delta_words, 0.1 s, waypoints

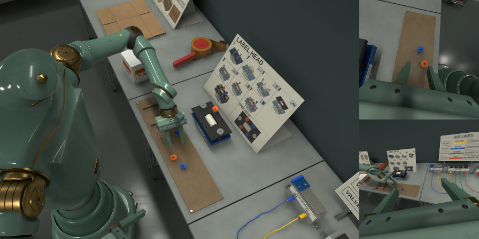R -51 738 211, 66 41 63, 71 -5 -71, 110. L -14 1063 651, 20 83 -52, -93 1 -36, 42. Base. Camera 2000, 0 81 58, 100 0 0

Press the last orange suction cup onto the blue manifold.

R right 0 tipaway 0 L left 17 down 18 near 18 cw 3 B500500500
